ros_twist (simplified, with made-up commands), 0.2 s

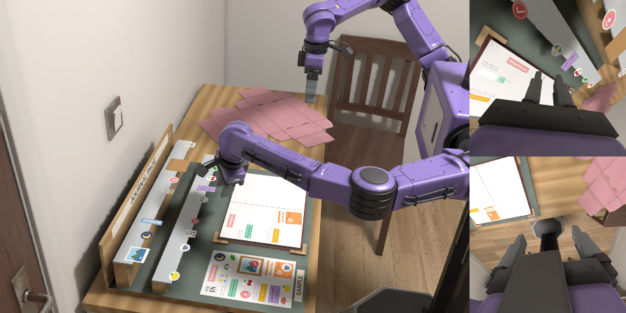R 459 -80 285, 0 0 -100, 0 -100 0, 94. L 659 197 109, 20 -30 -93, 49 -79 36, 26. Base. Camera 455 1256 919, 14 -82 -55, -98 -18 2

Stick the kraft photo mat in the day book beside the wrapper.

right_twist: {linear: {x: 0.000, y: 0.000, z: 0.000}, angular: {x: 0.00, y: 0.00, z: 0.00}}
right_gripper: {position: 0.094}
left_twist: {linear: {x: 0.062, y: -0.084, z: 0.030}, angular: {x: -0.51, y: -0.47, z: 0.88}}
left_gripper: {position: 0.026}
cmd_vel: {linear: {x: 0.000, y: 0.000}, angular: {z: 0.00}}
